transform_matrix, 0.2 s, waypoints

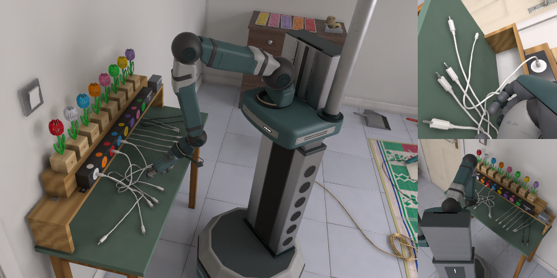R 469 -134 69, 17 -41 -89, 98 17 11, 20, tips 17 23 106, 17 71 108, 7 44 75. Base. Camera 877 855 1040, -44 -68 -59, -86 50 7
matrix: -0.108 0.979 0.174 0.469 0.895 0.172 -0.413 -0.134 -0.434 0.111 -0.894 0.069; gripper: 0.020; thumb: 0.017 0.023 0.106; index: 0.017 0.071 0.108; middle: 0.007 0.044 0.075
base: 0.000 0.000 0.000

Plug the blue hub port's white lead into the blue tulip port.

matrix: -0.281 0.924 0.260 0.470 0.747 0.380 -0.545 -0.129 -0.602 0.041 -0.797 0.041; gripper: 0.019; index: 0.017 0.071 0.107
base: 0.000 0.000 0.001
